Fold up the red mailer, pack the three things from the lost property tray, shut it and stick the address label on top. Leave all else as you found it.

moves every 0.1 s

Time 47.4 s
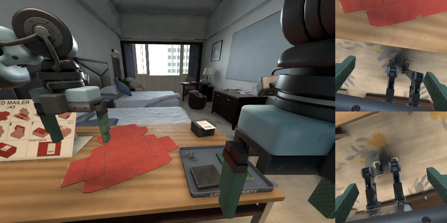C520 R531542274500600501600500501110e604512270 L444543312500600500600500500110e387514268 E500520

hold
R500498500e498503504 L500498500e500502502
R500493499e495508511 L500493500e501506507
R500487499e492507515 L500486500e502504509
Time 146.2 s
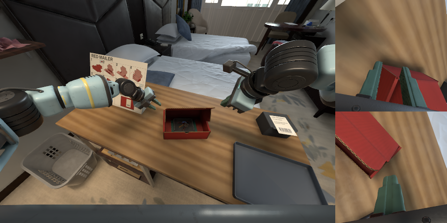C547 R549573329492589546543462582000e623517267 L484615367557578525577438516030e402552295 E500547

R460478490496482481500 L534514512495512489500
R453485491500484486500 L540517505497513489500
R446495492504486490500e450477525 L538515500499512491500
R440503493506486492500e445481525 L533512496500510493500
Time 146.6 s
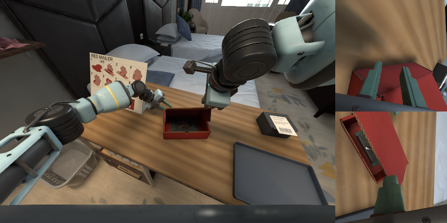C547 R527568325500589546514454588000e603504279 L500621368572569509569428506030e420566298 E500547

R438506493507486493500e442487523 L525508493500508493500
R441506493507488494500e445491519 L519506490499507494500
R464504495504493497500e466497511 L511503493499504497500
R488501499e490499503
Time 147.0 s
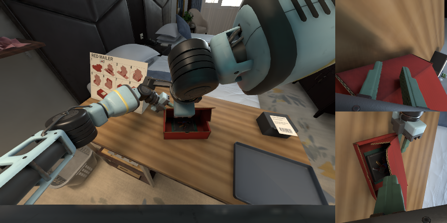C547 R507570322500585553498447585000e581500287 L507624365577564502564423502030e429571298 E500547

R501500501500499501500 L501500500
hold
hold
hold
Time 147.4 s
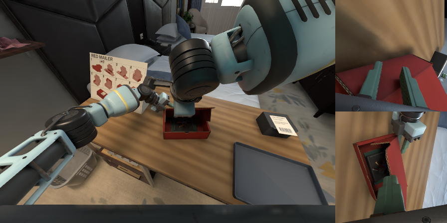C547 R507570323499585553498447585000e581501287 L507624365577564502564423502030e429571298 E500547

hold
hold
L500500501
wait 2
L500500500
hold
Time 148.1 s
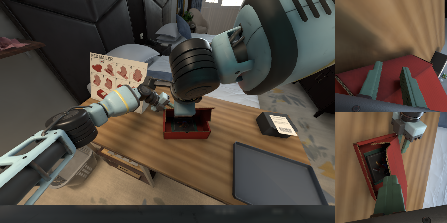C547 R507570323499585553498447585000e581501287 L507624365577564502564423502030e429571298 E500547

R500506502
R499517507
R499521510
R499516509
